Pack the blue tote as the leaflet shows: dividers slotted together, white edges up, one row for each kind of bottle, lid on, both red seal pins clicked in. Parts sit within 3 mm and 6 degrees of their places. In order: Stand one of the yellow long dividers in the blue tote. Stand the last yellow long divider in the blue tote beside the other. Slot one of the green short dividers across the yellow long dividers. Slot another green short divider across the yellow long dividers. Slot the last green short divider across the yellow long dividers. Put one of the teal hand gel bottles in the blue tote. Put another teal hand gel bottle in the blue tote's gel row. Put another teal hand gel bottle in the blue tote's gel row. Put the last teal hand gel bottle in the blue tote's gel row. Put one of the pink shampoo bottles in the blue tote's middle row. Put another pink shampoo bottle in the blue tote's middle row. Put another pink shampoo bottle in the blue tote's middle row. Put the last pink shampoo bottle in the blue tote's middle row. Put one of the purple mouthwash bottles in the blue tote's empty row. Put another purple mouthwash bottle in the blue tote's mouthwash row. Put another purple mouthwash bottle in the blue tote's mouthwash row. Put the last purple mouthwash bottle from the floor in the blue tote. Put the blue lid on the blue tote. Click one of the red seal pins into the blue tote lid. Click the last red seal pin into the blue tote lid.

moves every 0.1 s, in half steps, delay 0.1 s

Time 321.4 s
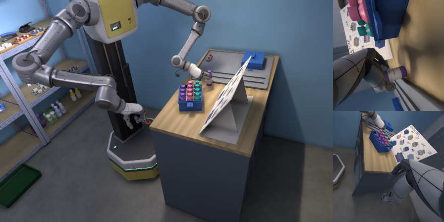C538 R445685465500600500589500545031t513518634i516583635m507547580r489544571e345603472 L547706586581550529466500594033t513483634i516416635m507453580r489457571e543622644

L491476499
L483450497e511476497
L483428497499500502500e518462501
L491420499500500504500e522450510
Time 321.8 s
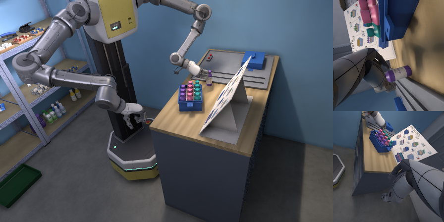C538 R445685465500600500589500545031t513518634i516583635m507547580r489544571e345603472 L545697585581551529467500594033t513483634i516416635m507453580r489457571e545618645

L514436508496500516500
L535460515490500529500
L542478515487500534500
L539486508486498536500t500499500i500501500
